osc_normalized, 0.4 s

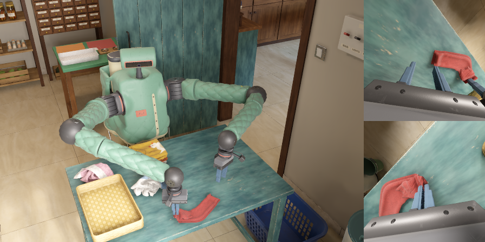R 886 -197 37, 1 2 -100, -52 -85 -3, 4. L 849 74 99, 7 -16 -99, 41 -90 17, 44. Base. Camera 1937 -736 1282, -74 40 -54, 48 87 -1

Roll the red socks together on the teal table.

[0.074, 0.129, -0.003, -0.026, 0.014, 0.014, 0.95, 0.001, 0.003, -0.002, 0.000, 0.000, 0.000, 0.19, 0.000, 0.000, 0.000]
